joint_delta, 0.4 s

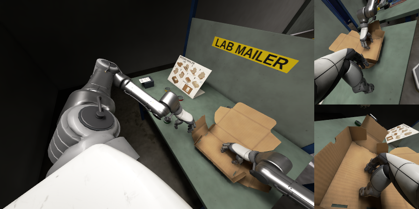R joints 52 49 -84 103 56 -29 7, 581 -112 869, 1 0 -100, 41 91 0, 56, tips 13 14 134, 24 86 135, 7 87 135, -11 87 131. L joints 51 72 -83 137 40 -40 36, 469 176 1001, -2 2 -100, -55 83 3, 60, tips 12 -12 134, 25 -87 136, 7 -89 135, -11 -89 131. Torso joints 865. Base. Camera 114 57 1565, 51 48 -72, 69 -73 0

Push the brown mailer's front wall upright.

R500499500498501501499499t500501500i501500500m499499500r500500500 L432318536515313234755487t501490500i500506500m500505500r500505500 B500500500
